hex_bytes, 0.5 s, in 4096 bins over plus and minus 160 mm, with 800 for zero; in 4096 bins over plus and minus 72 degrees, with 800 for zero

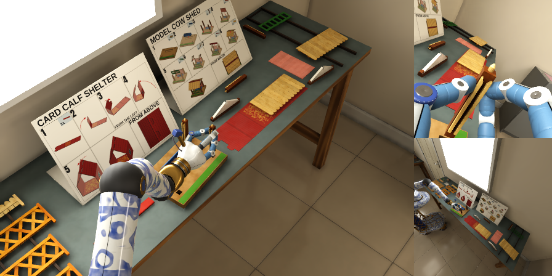R 18 1070 965, 57 2 82, 82 0 -57, 8, tips 0 -16 146, 6 8 142, -5 8 142. Base. Camera 1207, 0 75 66, 100 0 0

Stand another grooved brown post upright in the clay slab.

76180280782E7FD80FF44800800800800800800800800800800800800
